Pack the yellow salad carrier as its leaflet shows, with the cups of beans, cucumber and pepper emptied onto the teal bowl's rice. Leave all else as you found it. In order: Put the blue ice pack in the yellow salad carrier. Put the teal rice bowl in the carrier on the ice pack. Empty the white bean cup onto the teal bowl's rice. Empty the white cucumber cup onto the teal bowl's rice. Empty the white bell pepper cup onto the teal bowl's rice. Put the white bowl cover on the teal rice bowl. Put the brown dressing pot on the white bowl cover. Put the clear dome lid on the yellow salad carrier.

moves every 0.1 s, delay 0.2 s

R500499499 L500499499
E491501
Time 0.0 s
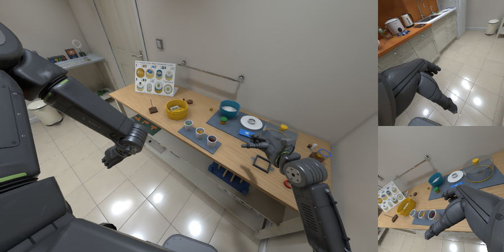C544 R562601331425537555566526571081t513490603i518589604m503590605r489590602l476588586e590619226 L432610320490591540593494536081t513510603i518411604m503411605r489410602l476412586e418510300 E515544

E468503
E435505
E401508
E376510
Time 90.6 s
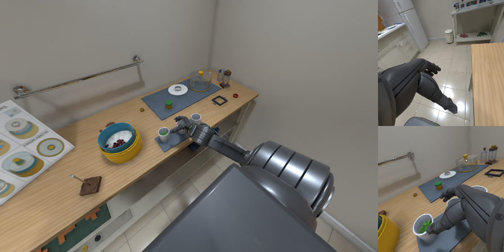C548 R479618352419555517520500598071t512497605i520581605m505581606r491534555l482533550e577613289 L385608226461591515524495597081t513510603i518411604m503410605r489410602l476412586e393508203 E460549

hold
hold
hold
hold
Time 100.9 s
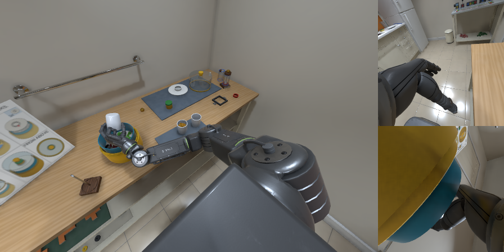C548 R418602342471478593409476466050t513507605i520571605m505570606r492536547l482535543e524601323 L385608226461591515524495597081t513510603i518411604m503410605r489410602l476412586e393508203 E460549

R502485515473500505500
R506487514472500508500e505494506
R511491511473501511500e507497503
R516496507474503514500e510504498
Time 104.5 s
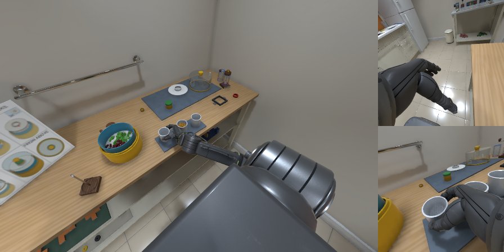C548 R469632352419557515516497599054t513505605i520572605m505571606r492536547l482535543e571614294 L385608226461591515524495597081t513510603i518411604m503410605r489410602l476412586e393508203 E460549

Rt500495500i500505500m500507500r500499501l500500501
Rt500494500i500506500m500508500r500497503l500499503
Rr500499505
Rr500499504l501499504
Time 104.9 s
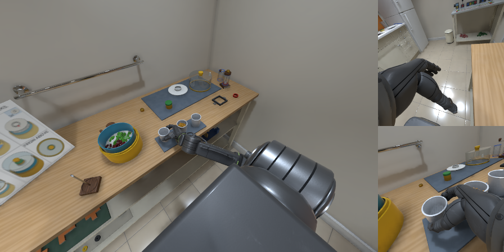C548 R469632352419557515516497599064t513501605i520577606m505577606r492534548l481534544e571614294 L385608226461591515524495597081t513510603i518411604m503410605r489410602l476412586e393508203 E460549

Rl501499503
Rr500501503l501499503
R501499499r500501503
R503497499
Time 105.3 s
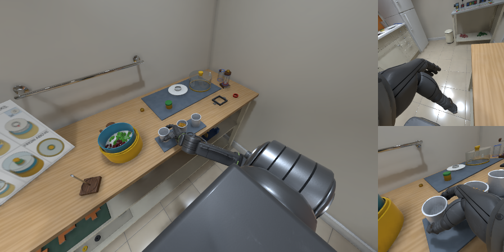C548 R469632352419557515516497599068t513498605i520579606m505580606r492534553l482533548e571614294 L385608226461591515524495597081t513510603i518411604m503410605r489410602l476412586e393508203 E460549

R505493499l500500501
R509486498r500499501
R513479498i500501500e514488507
R518473499500503501500e516487506
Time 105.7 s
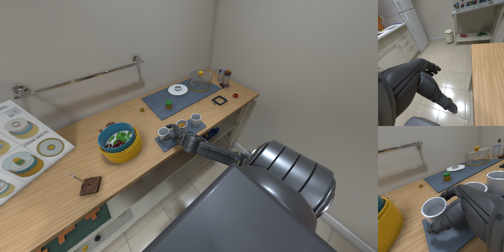C548 R471629351419557515516497599068t513498605i520579606m505580606r492534555l482532550e572613294 L385608226461591515524495597081t513510603i518411604m503410605r489410602l476412586e393508203 E460549

R523469501500508501500e515489503
R529471505500514501500
R534476508499520501500
R538485511499524501500
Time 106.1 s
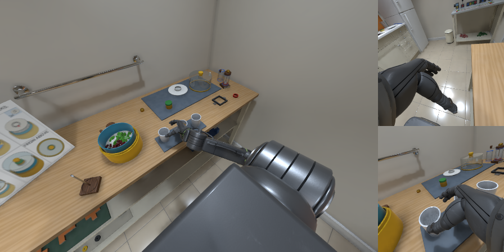C548 R478620352420556521524497597069t513498605i520580606m505580606r492534555l482532550e578609295 L385608226461591515524495597081t513510603i518411604m503410605r489410602l476412586e393508203 E460549

R539494512499526501500
R537502512499525501500e493512479
R532507511499523501500e492511482
R524509508499518501500e493509487
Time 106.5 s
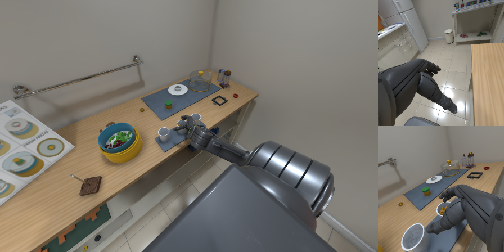C548 R491616357429556542550499586069t513498605i520580606m505580606r492533555l482532550e577612288 L385608226461591515524495597081t513510603i518411604m503410605r489410602l476412586e393508203 E460549

R516509505500512500500
hold
hold
R502501500500501500500
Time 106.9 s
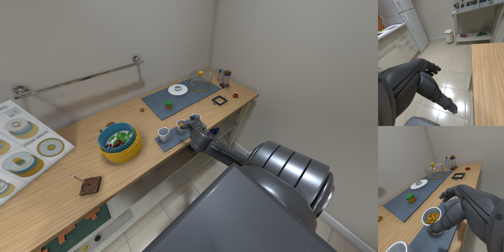C548 R498619360436556553564500577069t513498605i520580606m505580606r492533555l482532550e576615284 L385608226461591515524495597081t513510603i518411604m503410605r489410602l476412586e393508203 E460549

R501500500
hold
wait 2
R499502500
R497505502
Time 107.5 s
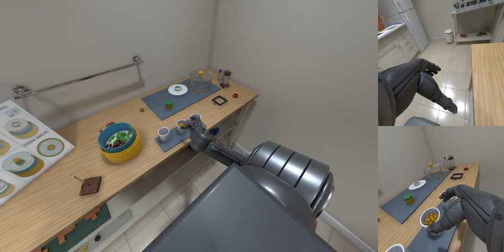C548 R498619360437556554565500576069t513498605i520580606m505580606r492533555l482532550e575615284 L385608226461591515524495597081t513510603i518411604m503410605r489410602l476412586e393508203 E460549

R494511504
R491516507
R490521508
R489521509t500502500i500498500m500498500
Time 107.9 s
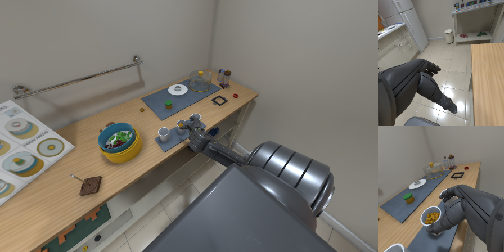C548 R496623362437556554565500576069t513498605i520580606m505580606r492533555l482532550e573616284 L385608226461591515524495597081t513510603i518411604m503410605r489410602l476412586e393508203 E460549

R491518507t500504500i500496500m500496500
R493515506i500496500m500496500e493503503
R496510504t499504500i500496500m500495500
R497506502t499504500i500496500m500495500
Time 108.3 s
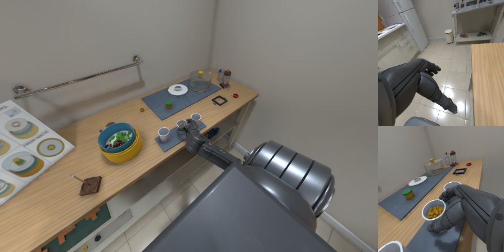C548 R493630365437556554565500576062t513502605i520577605m505577606r492533555l482532550e569618284 L385608226461591515524495597081t513510603i518411604m503410605r489410602l476412586e393508203 E460549

Ri500496500m500495500
Rt500503500i500496500m500495500
Rt500503500i500496500m500495500
Rt500499500i500501500m500499500
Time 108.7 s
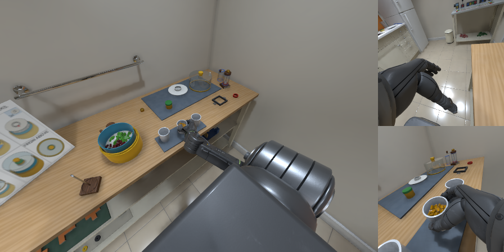C548 R492631365437556554565500576054t512505605i520572605m505571606r492533555l482532550e568618285 L385608226461591515524495597081t513510603i518411604m503410605r489410602l476412586e393508203 E460549

Rt500507500i500497500m500497499r500500499l500501499
Rt501517499i499493500m500493498r500500498l500500498
Rt501523497i499490499m500490497r500500497l501500498
Rm500490498l501500498
R501497500t502522497i500489499m500488498r500500498l501500498
R501494500r500500498l500500498
R499489499501499500500r500500498l500500498
R497484499501497500500
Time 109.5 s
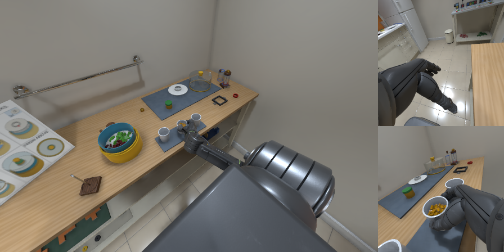C548 R492631365437556554565500576050t512507605i520571605m506570605r492533552l483533547e568618285 L385608226461591515524495597081t513510603i518411604m503410605r489410602l476412586e393508203 E460549

R493478498502495499500r500500498l500501498
R489473498503492497500e502493517
R483470498505489495500e502491522
R478469498506485494500r500501499l500501499
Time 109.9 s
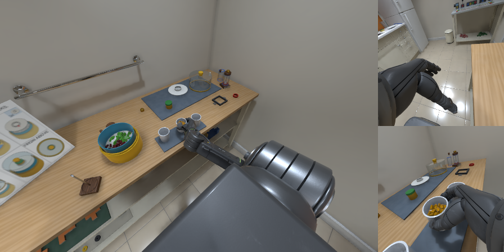C548 R490625365435556552562498579050t512507605i520571605m506570605r492533550l482533545e569617288 L385608226461591515524495597081t513510603i518411604m503410605r489410602l476412586e393508203 E460549

R473470497507482494500
R470472496507480493500
R469476496508480493500r499501499l500501499
R468479496508479492500
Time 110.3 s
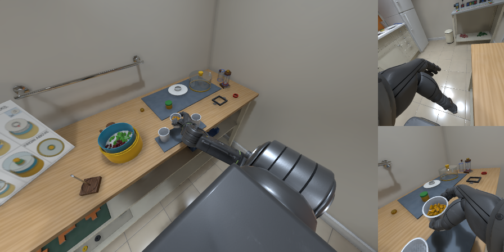C548 R482615364431557544546488588050t512507605i520571605m506570605r492534548l482534544e569614297 L385608226461591515524495597081t513510603i518411604m503410605r489410602l476412586e393508203 E460549

R468484497508479492500e496484529
R468487497508479492500e495484529
R468490497508479493500i499489499r500501499e494484527
R468492496508479493500
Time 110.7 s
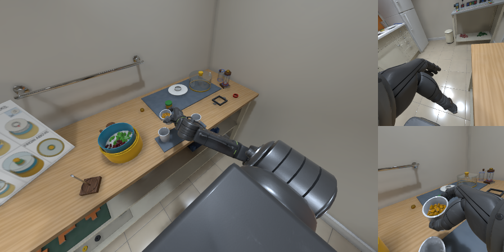C548 R470609363427561532521476595050t512507605i520571605m506570605r491535548l482535543e567609307 L385608226461591515524495597081t513510603i518411604m503410605r489410602l476412586e393508203 E460549

R468492496508479492500
R468493496508479492500
R468493497508479492500
R468493497508479493500
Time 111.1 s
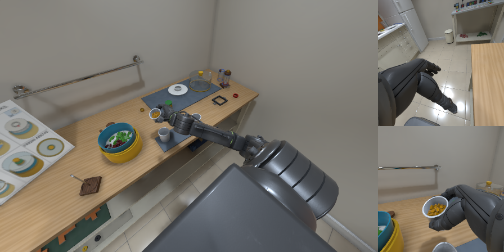C548 R458606361427565519494466594050t513507605i520571605m506570605r491536547l482535543e563603316 L385608226461591515524495597081t513510603i518411604m503410605r489410602l476412586e393508203 E460549

R467492496508479493500
R467492496508479492500
R467492496508479492500
R467493496508479492500
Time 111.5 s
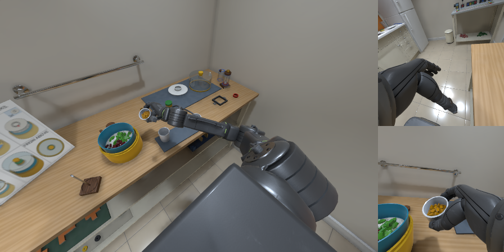C548 R445604360431572506465459584050t513507605i520570605m506570605r491536547l482535543e557597324 L385608226461591515524495597081t513510603i518411604m503410605r489410602l476412586e393508203 E460549

R467493496508479492500
R467492496508479492500
R467492496508479492500
R467492496508479493500
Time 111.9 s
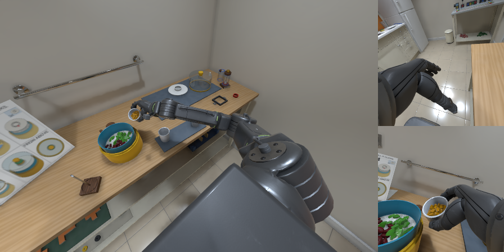C548 R434603358438579497441456568050t513507605i520570605m506570605r491536547l482535543e548588332 L385608226461591515524495597081t513510603i518411604m503410605r489410602l476412586e393508203 E460549

R468493496507480493500e466466517
R471493497507482494500e467468513
R475494497506485494500
R480495498505488496500
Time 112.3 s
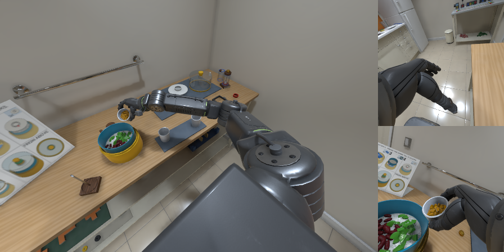C548 R424601357446584490424457549050t513507605i520570605m506570605r491536547l482535543e537577338 L385608225461591515524495597081t513510603i518411604m503410605r489410602l476412586e393508203 E460549

R487497498504492497500
R492498498503494498500
R497498498
R499498498
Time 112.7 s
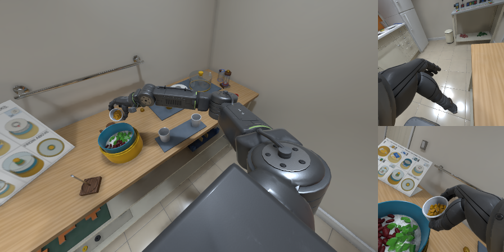C548 R417600356452587488416459536050t513507605i520570605m506570605r491536547l482535543e531573339 L385608225461591515524495597081t513510603i518411604m503410605r489410602l476412586e393508203 E460549

hold
hold
hold
hold
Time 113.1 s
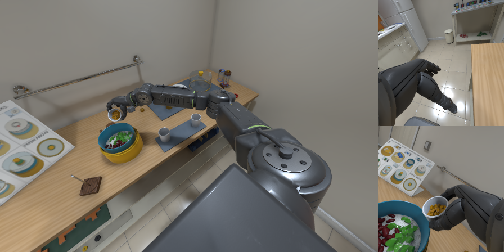C548 R416600356453588488415459534050t513507605i520570605m506570605r491536547l482535543e530572339 L385608225461591515524495597081t513510603i518411604m503410605r489410602l476412586e393508203 E460549

R501499499502500500500
R501499498504501500500
R502500497509501500500
R502501496514501500500
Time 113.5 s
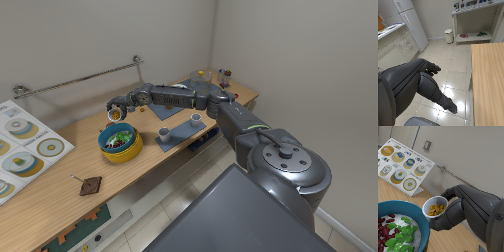C548 R416600356453588489415459533050t513507605i520570605m506570605r491536547l482535543e530572339 L385608225461591515524495597081t513510603i518411604m503410605r489410602l476412586e393508203 E460549

R503502495519501501500
R503502494521501501500
R503503493522501502500
R503503493523501502500
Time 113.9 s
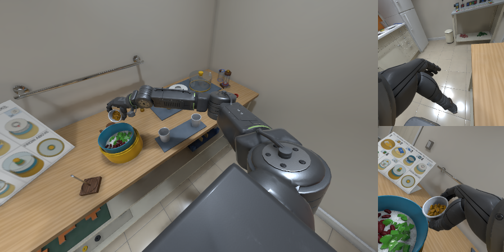C548 R417601356453588505416453527050t513507605i520570605m506570605r491536547l482535543e532575338 L385608225461591515524495597081t513510603i518411604m503410605r489410602l476412586e393508203 E460549

R504504492524500502500
R504505491524500502500
R504505491524500502500
R504505491523500502500
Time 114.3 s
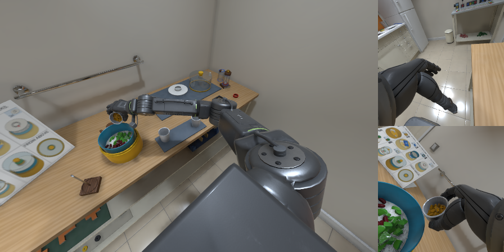C548 R418602354451582530417446513050t513507605i520570605m506569605r491536547l482535543e534583335 L385608225461591515524495597081t513510603i518411604m503410605r489410602l476412586e393508203 E460549

R504506492523500502500
R504506492523500502500
R504506491524500502500
R504506491523500502500e502521487
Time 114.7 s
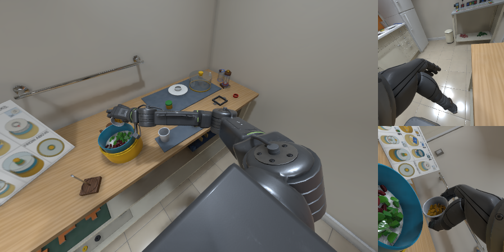C548 R419604352450570551418443497050t514507605i520570605m506569605r491536547l482535543e535591331 L385608225461591515524495597081t513510603i518411604m503410605r489410602l476412586e393508203 E460549

R503506491522500502500t499522497m499489498
R503505492521500502500
R502504493520500501500
R503504493518500501500
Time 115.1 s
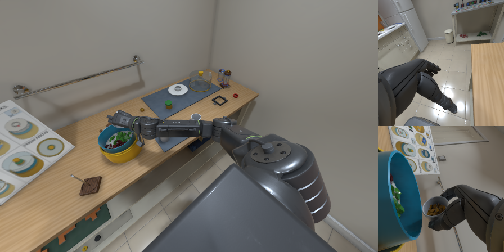C548 R419606350448552568419444481050t513507605i520570605m505569605r491536547l482535543e536598326 L385608225461591515524495597081t513510603i518411604m503410605r489410602l476412586e393508203 E460549

R502503494517500501500
R502503493517500502500
R502504493516501502500
R502504494516501501500
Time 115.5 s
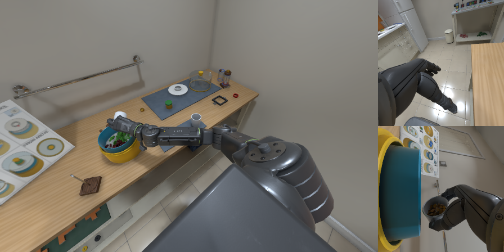C548 R420607348448535578420449469050t512507605i520570605m505570605r491536547l482535543e537604321 L385608226461591515524495597081t513510603i518411604m503410605r489410602l476412586e393508203 E460549

R502503494516500501500
R501502494516500501500e499510487
R501501493516500502500e498509488
R500500493516500502500e498508489
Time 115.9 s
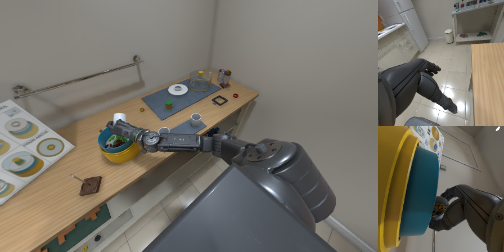C548 R420608346448518583421454460050t512507605i520570605m505570605r491536547l482535543e537609316 L385608226461591515524495597081t513510603i518411604m503410605r489410602l476412586e393508203 E460549

R500499493516500501500
R500497493516500501500
R499496492517500501500
R499495491518500502500t501523497i499488499m500487497
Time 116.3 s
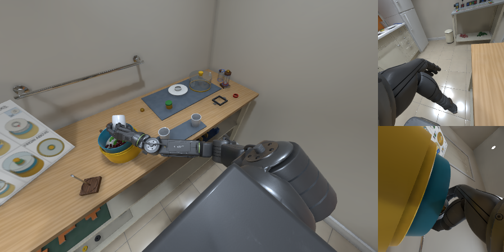C548 R420608344447499585421463451050t512507605i520570605m505570605r491536547l482535543e536612313 L385608226461591515524495597081t513510603i518411604m503410605r489410602l476412586e393508203 E460549

R498494490518500502500
R498494491517500501500
R499494493513500501500
R500496495509500501500
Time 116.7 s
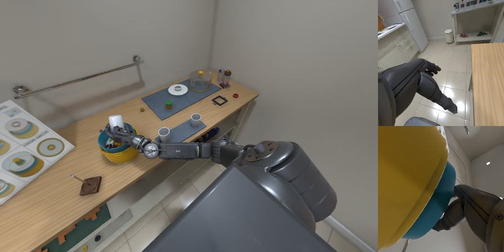C548 R419605341448480583422473444050t512507605i520570605m506569605r491536547l482535543e535611313 L385608226461591515524495597081t513510603i518411604m503410605r489410602l476412586e393508203 E460549

hold
R501498498502500500500
hold
hold
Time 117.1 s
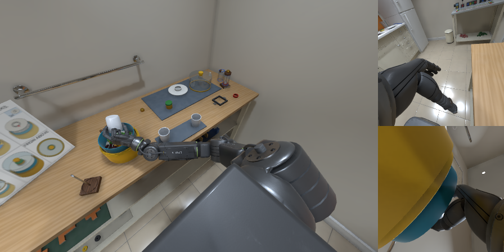C548 R419604339448473581422477442050t512507605i520570605m506569605r491536547l482535543e535610314 L385608226461591515524495597081t513510603i518411604m503410605r489410602l476412586e393508203 E460549

hold
R501498501498500500500
R502496502494500499500
R502492505488500498500
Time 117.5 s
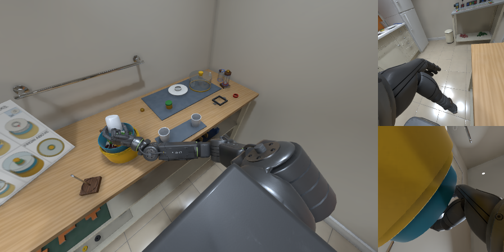C548 R419604340448474581422477442050t512507605i520570605m506569605r491536547l482535543e535610314 L385608226461591515524495597081t513510603i518411604m503410605r489410602l476412586e393508203 E460549

R503489507482499498500
R504485509477499498500
R506483510474498498500
R509485510474499501500
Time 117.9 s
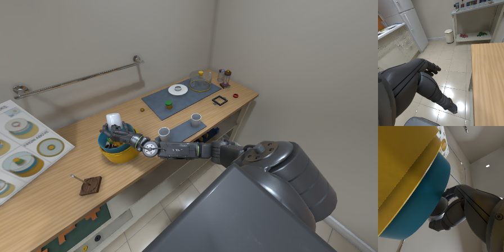C548 R419602342447491584421468447050t513507605i520570605m506569605r491536547l482535543e536612312 L385608226461591515524495597081t513510603i518411604m503410605r489410602l476412586e393508203 E460549

R513489510474501504500
R518494509476504510500e510503497
R523498508478506515500
R526502507479508518500
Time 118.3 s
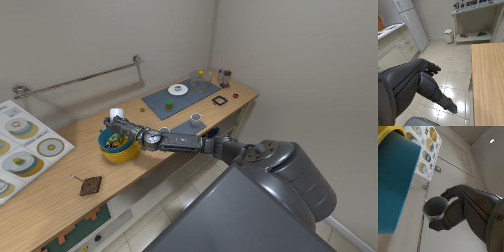C548 R424598346448517583424447463050t513507605i520570605m506569605r491536547l482535543e539609315 L385608226461591515524495597081t513510603i518411604m503410605r489410602l476412586e393508203 E460549

R528503508480509519500
R529504508481510520500
R530505508481510520500e504522458
R530506507481510521500e503518460
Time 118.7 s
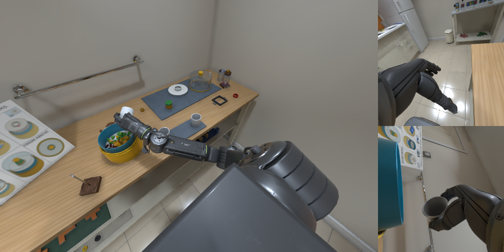C548 R432599349451525583434427483050t512507605i520570605m506569605r491536547l482535543e542618303 L385608226461591515524495597081t513510603i518411604m503410605r489410602l476412586e393508203 E460549

R529506507481510520500
R529506507480511520500
R529506508480511520500
R530507508480511521500
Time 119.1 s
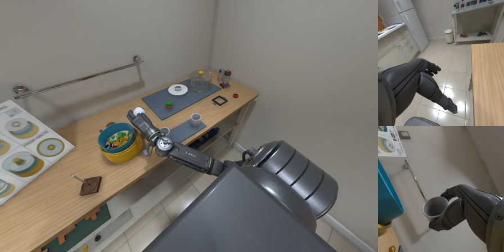C548 R442602352453534582454412510050t512507605i520570605m506569605r491536547l482535543e544623290 L385608226461591515524495597081t513510603i518411604m503410605r489410602l476412586e393508203 E460549

R530507508481510521500e500507473
R530508507481510520500e505503484
R529508508481510520500e507502489
R529508508481510520500e507501491
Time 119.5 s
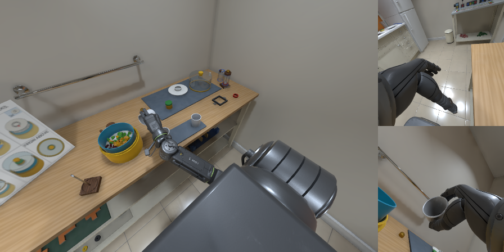C548 R453605355453542578479409536050t512507605i520570605m506569605r491536547l482535543e545626281 L385608226461591515524495597081t513510603i518411604m503410605r489410602l476412586e393508203 E460549

R529509508480510520500e508500494
R530509507480510520500e507500492
R530510507480510520500e504501489
R530510508481510520500e503501489
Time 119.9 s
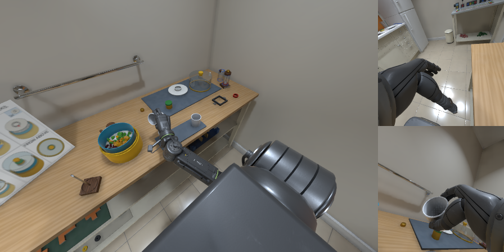C548 R463609357451548573506419558050t512507605i520570605m506569605r491536547l482535543e548626278 L385608226461591515524495597081t513510603i518411604m503410605r489410602l476412586e393508203 E460549

R529510508481510520500e507500496
R529510508481510520500e507499497
R530510508480510519500
R530511508480510519500
